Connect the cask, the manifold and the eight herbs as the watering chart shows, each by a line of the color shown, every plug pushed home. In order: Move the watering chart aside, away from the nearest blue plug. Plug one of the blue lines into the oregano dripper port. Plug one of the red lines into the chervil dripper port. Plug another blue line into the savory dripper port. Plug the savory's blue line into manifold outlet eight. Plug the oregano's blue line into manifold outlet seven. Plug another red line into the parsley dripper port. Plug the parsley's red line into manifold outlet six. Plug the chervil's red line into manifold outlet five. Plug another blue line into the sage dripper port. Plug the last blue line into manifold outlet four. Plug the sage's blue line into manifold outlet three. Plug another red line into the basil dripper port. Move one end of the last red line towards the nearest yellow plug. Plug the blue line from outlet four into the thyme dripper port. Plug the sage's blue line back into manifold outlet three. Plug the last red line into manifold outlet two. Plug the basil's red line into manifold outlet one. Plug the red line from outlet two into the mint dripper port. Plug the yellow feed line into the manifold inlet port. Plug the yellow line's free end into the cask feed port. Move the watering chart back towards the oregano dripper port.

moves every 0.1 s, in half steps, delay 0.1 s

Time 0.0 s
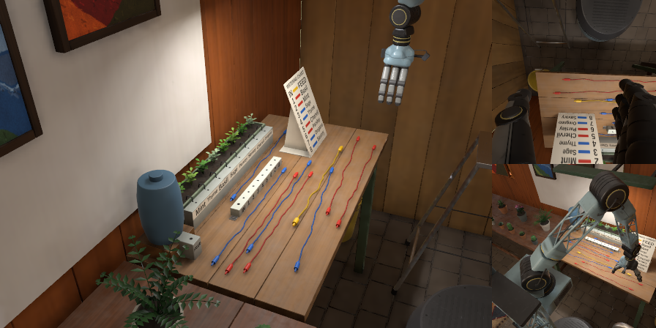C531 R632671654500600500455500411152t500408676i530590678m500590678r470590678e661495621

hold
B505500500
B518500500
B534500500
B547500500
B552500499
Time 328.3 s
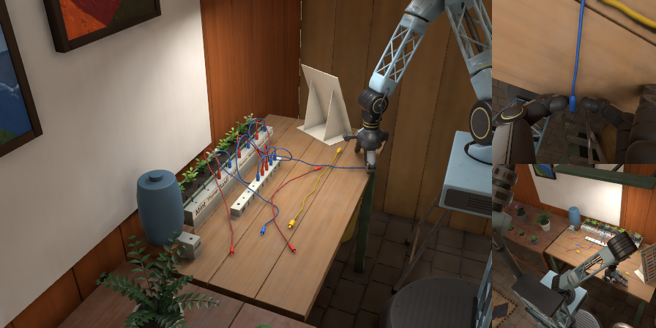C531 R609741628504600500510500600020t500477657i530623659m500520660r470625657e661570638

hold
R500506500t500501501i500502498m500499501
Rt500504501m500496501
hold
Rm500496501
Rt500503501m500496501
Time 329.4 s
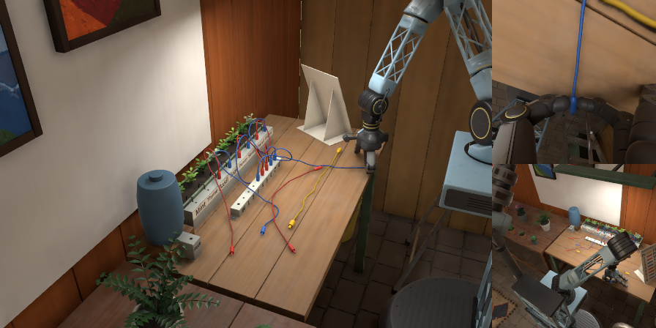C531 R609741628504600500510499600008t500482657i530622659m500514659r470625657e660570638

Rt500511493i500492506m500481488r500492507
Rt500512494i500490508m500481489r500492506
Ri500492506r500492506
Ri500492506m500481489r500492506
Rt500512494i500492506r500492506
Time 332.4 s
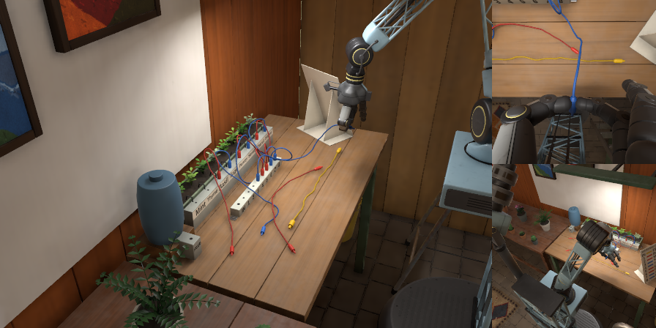C531 R579689618492600503551502586004t500484656i530594676m500512659r470608670e671543605

R387442479509534519500e456486458
R394448479511530518500e464496479
R401454481512526516500e463500483
R406472479514522517500e452502486
R407494469518518518500e440510497
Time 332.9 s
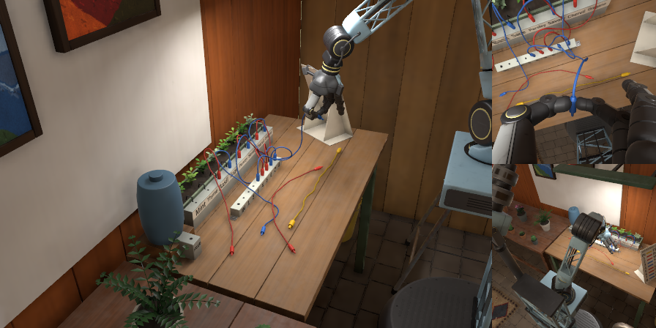C531 R552676614481597515573504568004t500484656i530594676m500512659r470608670e660541597

R411514463520516518500e431518509
R415522463520514518500e423526513
R420524462522512517500e418532516
R425526465522508517500e419532507
R431526471521506514500
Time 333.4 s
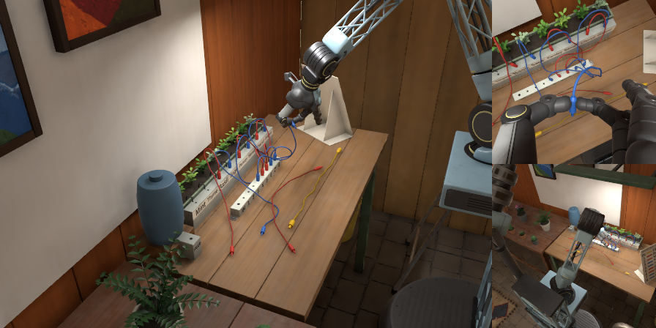C531 R529680605471589534581504558004t500484656i530594676m500512659r470608670e642547600

R438524476521504514500
R436526475523502515500
R430530475527502516500
R424536474528500519500
R419536470532498520500
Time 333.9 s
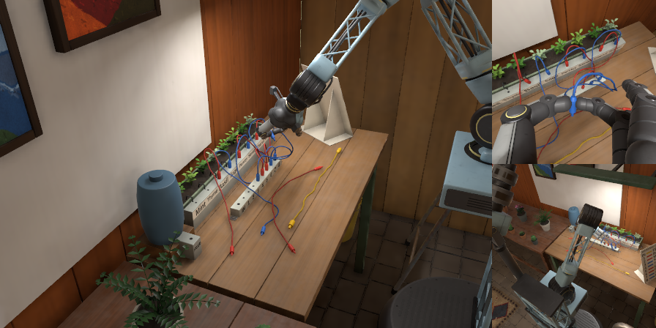C531 R511686599462577551583503556004t500484656i530594676m500512659r470608670e620555597

R416536465536498521500
R413536456537496523500
R411536447540494526500e381590450
R413532443542492527500
R410532436542492529500
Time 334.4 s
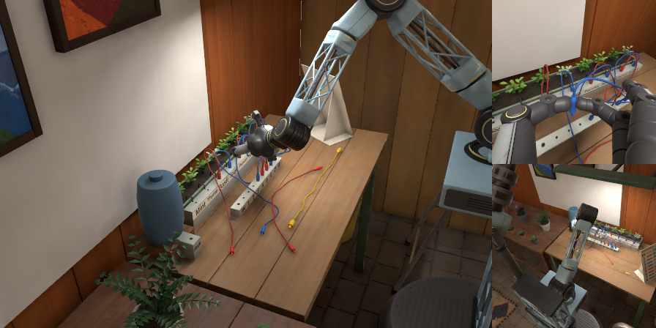C531 R488694589448550570581501559004t500484656i530594676m500512659r470608670e592573588

R410534432542492529500
R412536430540492528500
R418542438536492527500
R429550456529494523500
R445556480522498517500
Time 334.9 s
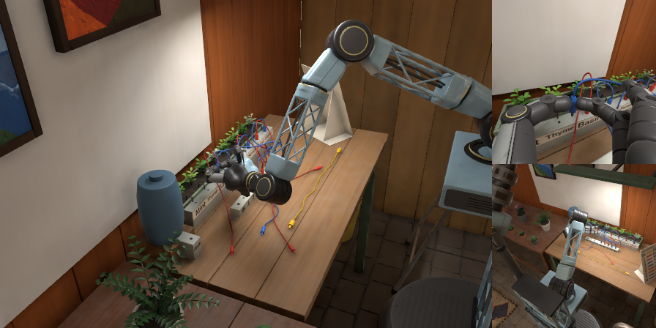C531 R465702573437512576577500564004t500484656i530594676m500512659r470608670e567600568

R465552500514500508500
R483542509
R495522509502498501500
hold
hold
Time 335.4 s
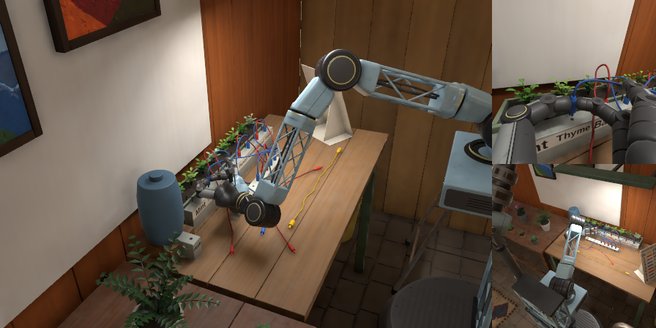C531 R459712573436503577577499564004t500484656i530594676m500512659r470608670e559618561

R499500502
hold
hold
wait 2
R499506502
R499512504
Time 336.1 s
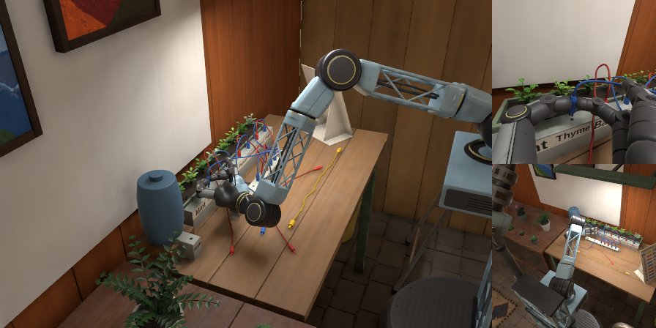C531 R458712573436503577577499564004t500484656i530594676m500512659r470608670e559617561

R499514504
R498512501
R498510501
R499510504
R499508502
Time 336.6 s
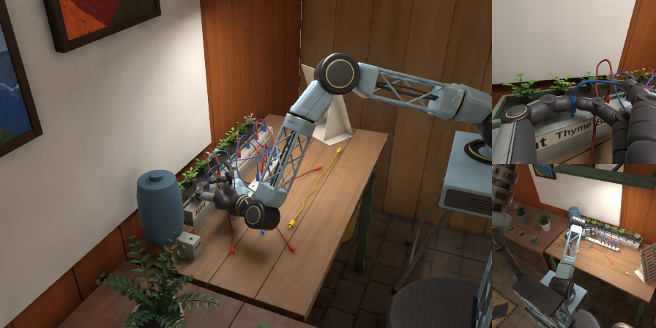C531 R458715574436503577577499564004t500484656i530594676m500512659r470608670e558620561

R500506500
R501506498
R502506501t500513494m500479487
hold
hold
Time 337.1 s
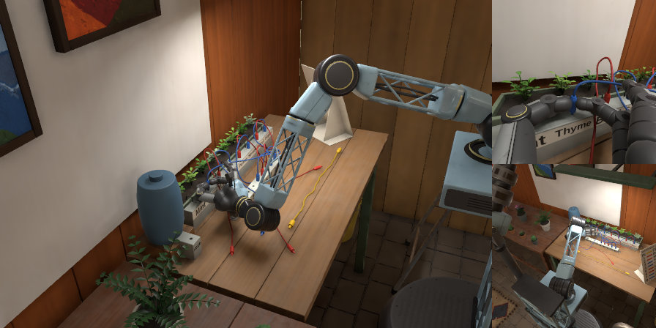C531 R458716574436503577577499564004t500484657i530594676m500512659r470608670e558621561

hold
Rt500510495i500502499m500482490r500501499
R500504500t500508496i500505498m500486492r500502498
Rt500506498i500508497m500489495r500504497
Rt500503499i500510495m500493497r500508494
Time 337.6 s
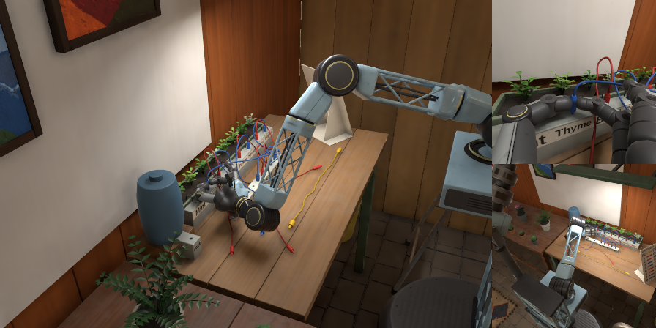C531 R458717574436503577577499564004t500484657i530597675m500512660r470605672e558621561

Ri500511494m500494497r500511492
Ri500511493m500494497r500511492
Ri500509494r500510492
Ri500507495r500508494
Rm500493497
